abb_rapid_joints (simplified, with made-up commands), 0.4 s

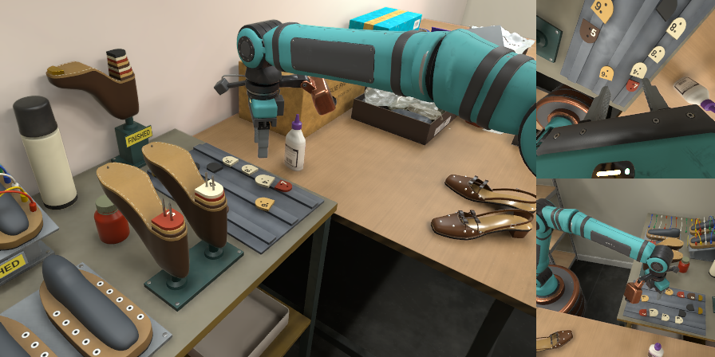R joints 28 21 78 0 80 123, 781 -377 143, 0 0 -100, 49 -87 0, 56. Base. Camera 489 389 622, 27 -77 -57, -93 -35 3
MoveAbsJ [27.6,21.5,77.9,0.0,80.2,123.3], v10, fine, tool0;
g_MoveTo 55.7;
Set_base [0.0,0.0,0.0];

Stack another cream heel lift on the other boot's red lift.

MoveAbsJ [30.0,24.2,81.5,0.1,74.1,151.9], v200, fine, tool0;
